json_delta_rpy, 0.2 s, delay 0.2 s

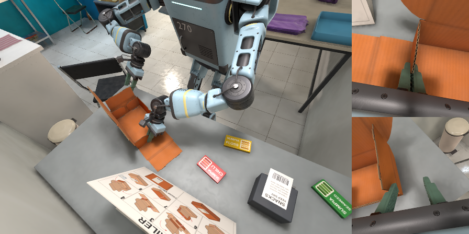R 465 -153 129, 61 -12 -78, -18 -98 2, 54. L 582 125 24, 54 -8 -84, -15 -99 0, 3. Base. Camera 701 539 700, -36 -48 -80, -70 70 -11

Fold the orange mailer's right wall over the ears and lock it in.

{"right": {"position": {"x": 9.3, "y": 20.2, "z": -10.1}, "rotation": {"roll": 0.1, "pitch": 2.0, "yaw": 0.0}}, "left": {"grip": 0.00}}
